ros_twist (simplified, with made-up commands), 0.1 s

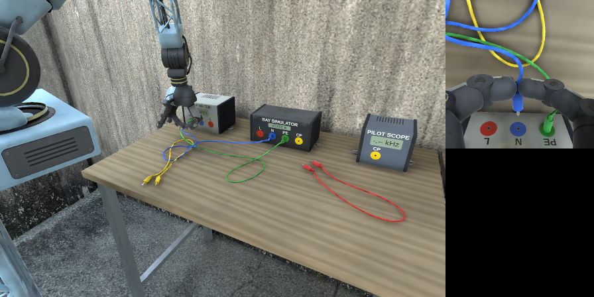R 597 192 60, 5 5 -100, -28 96 3, 1, tips 0 -16 158, 30 110 169, 0 8 160, -30 106 170. Camera 15 -660 489, 60 66 -46, 72 -69 -5

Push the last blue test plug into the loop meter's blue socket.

twist: {linear: {x: 0.078, y: 0.017, z: -0.060}, angular: {x: 0.00, y: 0.00, z: 0.00}}
gripper: {position: 0.000}
thumb: {thumb_x: 0.000, thumb_y: 0.000, thumb_z: 0.000}
index: {index_x: 0.000, index_y: 0.000, index_z: 0.000}
middle: {middle_x: 0.000, middle_y: 0.000, middle_z: 0.000}
ring: {ring_x: 0.000, ring_y: 0.000, ring_z: 0.000}
